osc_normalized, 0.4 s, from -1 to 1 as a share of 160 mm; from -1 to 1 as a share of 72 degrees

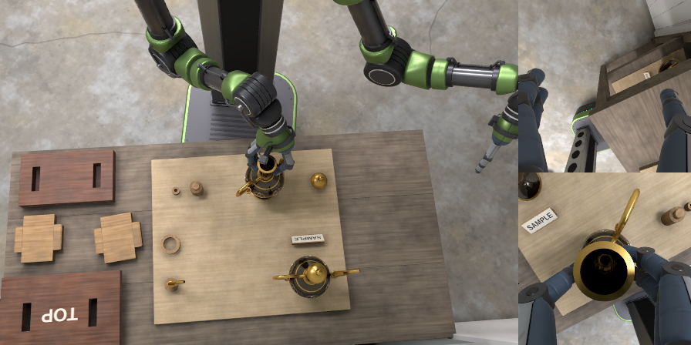R 424 110 201, 36 -12 -93, -28 -96 1, 34, tips 0 -26 146, 12 25 147, -12 25 147. L 304 701 162, 5 12 -99, 91 -42 0, 126, tips 0 75 145, 12 -74 147, -12 -74 147. Base. Camera 769 84 1388, -27 1 -96, -7 100 3

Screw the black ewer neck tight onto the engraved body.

[-0.007, -0.010, 0.000, 0.002, -0.003, 0.656, 0.61, 0.000, 0.031, 0.000, 0.000, -0.032, 0.000, 0.000, -0.036, 0.000, 0.000, 0.000, 0.000, 0.000, 0.000, 0.000, -1.00, 0.000, 0.000, 0.000, 0.000, 0.000, 0.000, 0.000, 0.000, 0.000, 0.000, 0.000, 0.000]
